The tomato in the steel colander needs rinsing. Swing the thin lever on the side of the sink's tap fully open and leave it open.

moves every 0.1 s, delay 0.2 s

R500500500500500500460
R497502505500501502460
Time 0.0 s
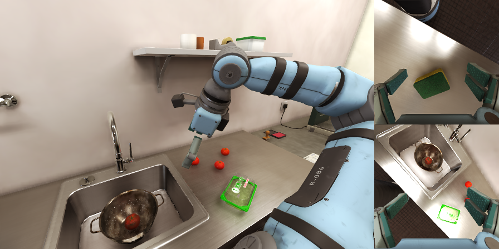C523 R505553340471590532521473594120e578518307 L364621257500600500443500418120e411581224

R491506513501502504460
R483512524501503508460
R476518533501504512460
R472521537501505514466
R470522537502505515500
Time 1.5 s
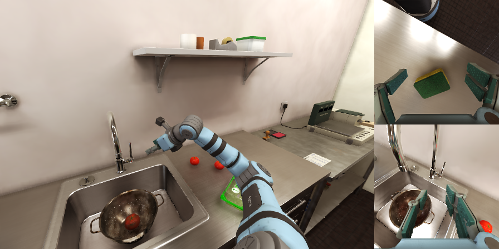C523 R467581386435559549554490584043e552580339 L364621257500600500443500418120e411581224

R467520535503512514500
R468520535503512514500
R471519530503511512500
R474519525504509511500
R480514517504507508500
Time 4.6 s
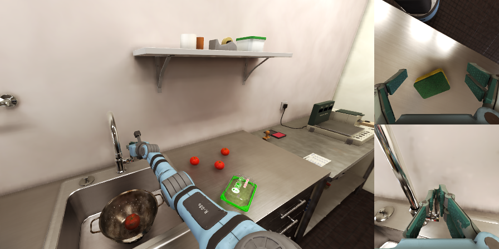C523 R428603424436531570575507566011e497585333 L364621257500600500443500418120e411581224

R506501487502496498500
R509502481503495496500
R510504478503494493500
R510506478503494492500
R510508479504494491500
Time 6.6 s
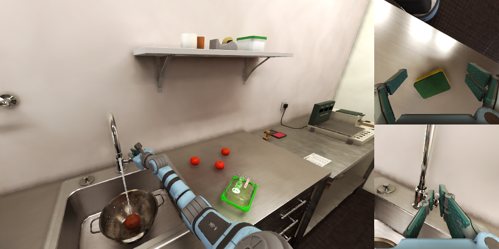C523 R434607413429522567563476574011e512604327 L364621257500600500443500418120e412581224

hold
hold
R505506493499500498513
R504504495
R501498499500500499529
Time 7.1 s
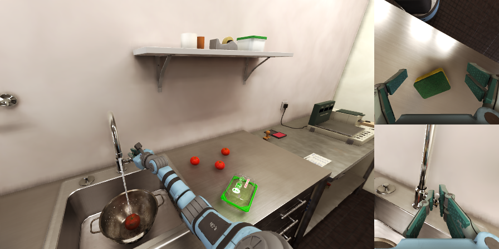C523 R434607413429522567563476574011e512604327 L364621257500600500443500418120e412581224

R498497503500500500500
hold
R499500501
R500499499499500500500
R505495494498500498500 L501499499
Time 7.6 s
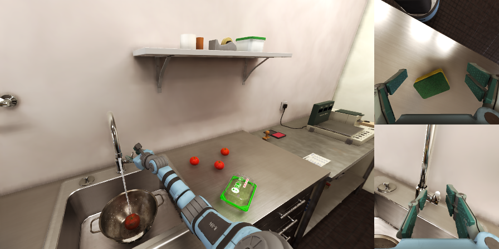C523 R434608413430524567563476574044e511604328 L364621257500600500443500418120e411581224

R511492489496500496500
R518488483494500494500
R523486479492500492500
R527483476491500490500
R529483477490499490500
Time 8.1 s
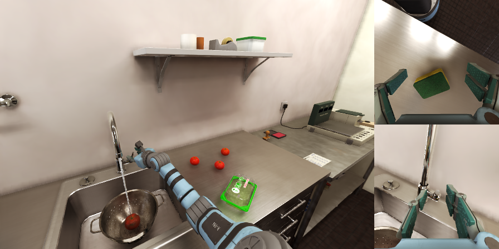C523 R438605409431531566562477575044e516605329 L364621257500600500443500418120e411581224

R526486480491499491500
R521489484493499493500
R515492489495499495500
R510494493497500496500
R505497497498500498500
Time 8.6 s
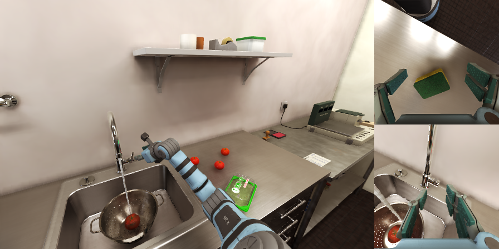C523 R452597398438550560558479579044e528601334 L364621257500600500443500418120e411581224

hold
hold
hold
hold
hold
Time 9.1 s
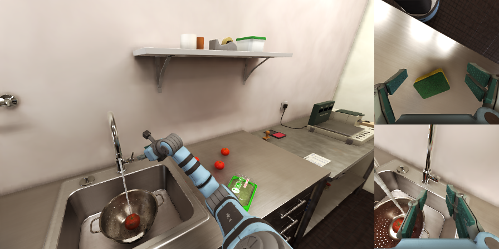C523 R455595396439554558557479579044e530599335 L364621257500600500443500418120e411581224

hold
hold
hold
hold
hold
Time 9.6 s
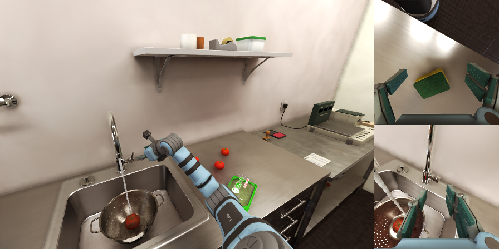C523 R454595396439554558557480579044e530599335 L364621257500600500443500418120e411581224

hold
hold
hold
hold
hold
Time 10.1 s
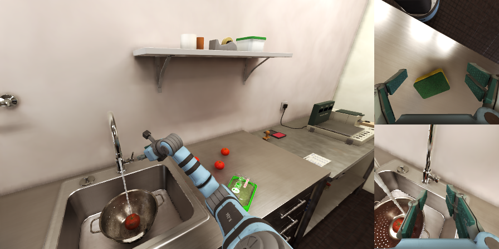C523 R454595396439554558557480579044e530599335 L364621257500600500443500418120e411581224

hold
hold
hold
hold
hold
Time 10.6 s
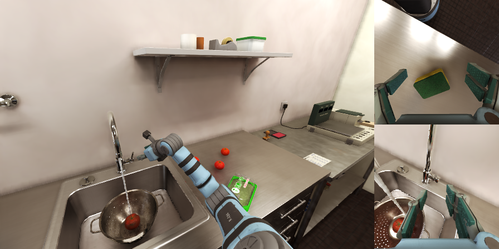C523 R454595396439554558557480579044e530599335 L364621257500600500443500418120e411581224

hold
hold
hold
hold
hold
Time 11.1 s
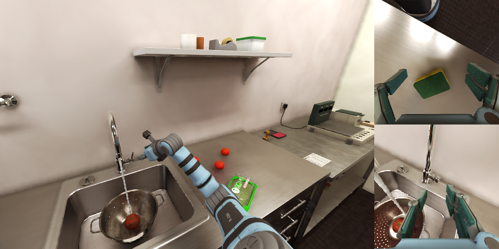C523 R454595396439554558557480579044e530599335 L364621257500600500443500418120e411581224

hold
hold
hold
hold
hold
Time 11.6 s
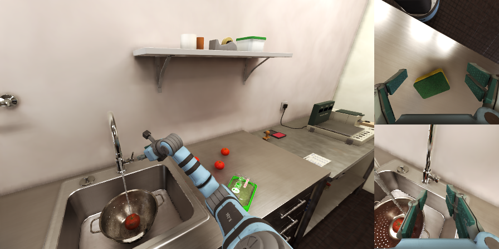C523 R454595396439554558557480579044e530599335 L364621257500600500443500418120e411581224

hold
hold
hold
hold
hold
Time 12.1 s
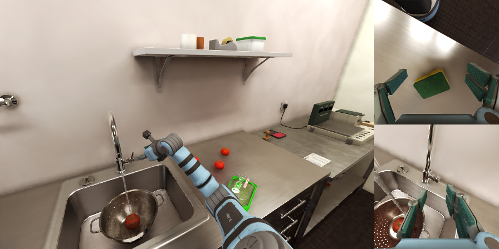C523 R454595396439554558557480579044e530599335 L364621257500600500443500418120e411581224

hold
hold
hold
hold
hold
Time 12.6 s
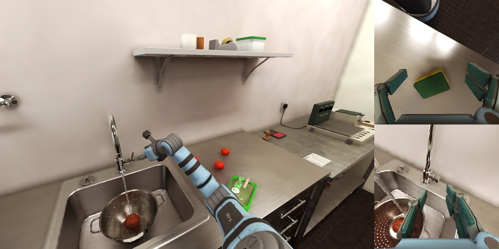C523 R454595396439554558557480579044e530599335 L364621257500600500443500418120e411581224

hold
hold
hold
hold
hold
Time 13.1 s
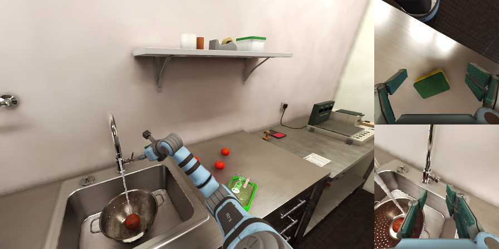C523 R454595396439554558557480579044e530599335 L364621257500600500443500418120e411581224

done
